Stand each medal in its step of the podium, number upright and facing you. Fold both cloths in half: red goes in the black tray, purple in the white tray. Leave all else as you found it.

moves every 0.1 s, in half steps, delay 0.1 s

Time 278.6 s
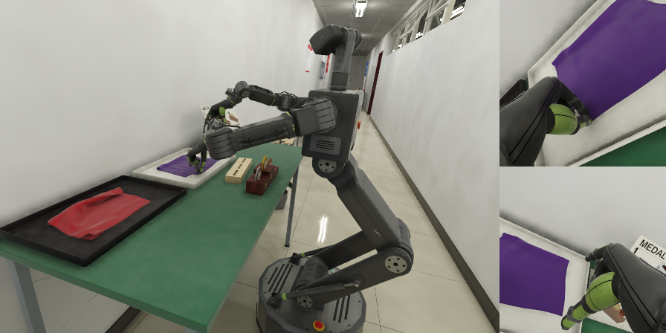C519 R461566585484598489410490543072t515488623i515606624m506543574r490540566l479539560e553538623 L449608536508599493594490468000t515458625i516445626m506457574r490460566l478461560e482555454

Lt501494498i501505498m500500497r500500497l501500497
hold
Lm500500497r500500497l500500497
Lm500500497r500499498l500499498
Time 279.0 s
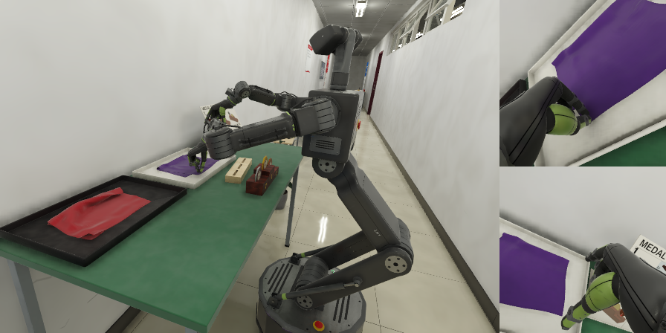C519 R461566585484598489410490543072t515488623i515606624m506543574r490540566l479539560e553538623 L449608536508599493594490468000t515457624i516446626m506457572r490460563l479461557e482555454

hold
Lm500500498r500499499
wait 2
Li500504499
Lt500496498
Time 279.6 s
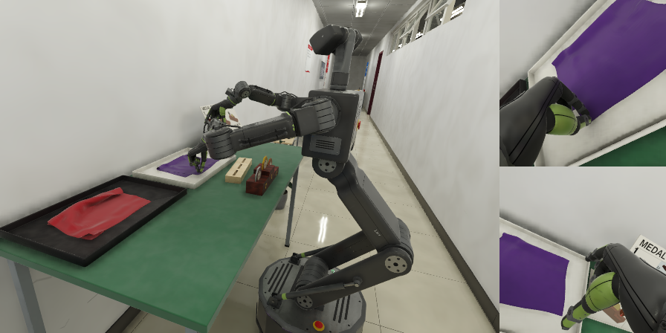C519 R461566585484598489410490543072t515488623i515606624m506543574r490540566l479539560e553538623 L449608536508599493594490468000t515457625i516446626m506457568r490459561l479460555e482555454

Li501504499
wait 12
Li500503499
hold
hold
Li501503499
Lt501496499
hold
hold
hold
hold
hold
Lt500497498
hold
hold
hold
